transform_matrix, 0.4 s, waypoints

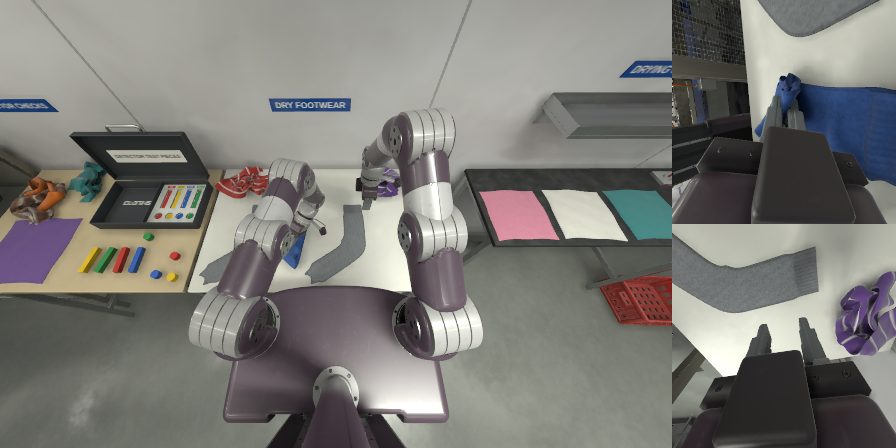R 504 -113 1000, 0 0 -100, 100 -4 0, 42. L 360 189 891, -60 49 -63, 62 -21 -75, 11. Base. Head 0 60. Camera 11 0 1690, 50 0 -87, 0 -100 0
right matrix: 0.039 0.999 0.004 0.504 0.999 -0.039 0.004 -0.113 0.004 0.004 -1.000 1.000; gripper: 0.042
left matrix: 0.504 0.620 -0.601 0.360 0.846 -0.214 0.488 0.189 0.174 -0.755 -0.633 0.891; gripper: 0.011
base: 0.000 0.000 0.000
head: 0.000 1.048

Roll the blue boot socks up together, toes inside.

right matrix: 0.039 0.999 0.004 0.504 0.999 -0.039 0.003 -0.113 0.003 0.004 -1.000 0.999
left matrix: 0.504 0.619 -0.602 0.358 0.846 -0.213 0.489 0.190 0.175 -0.755 -0.631 0.892; gripper: 0.026
